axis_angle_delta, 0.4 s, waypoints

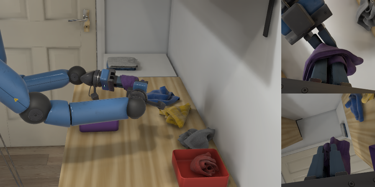R 662 114 1025, 23 97 -9, -10 -7 -99, 13. L 624 111 1035, 97 -23 -8, 9 65 -76, 12. Base. Camera 501 -1135 1590, 11 90 -43, 99 -11 3

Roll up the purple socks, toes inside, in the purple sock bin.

right position: 0.0 0.0 0.1; rotation: 0.98 0.05 0.21 0.6; gripper: 0.9
left position: -0.4 0.0 0.0; rotation: -0.24 0.97 -0.04 0.6; gripper: 1.3
base: 0.1 0.0 0.0
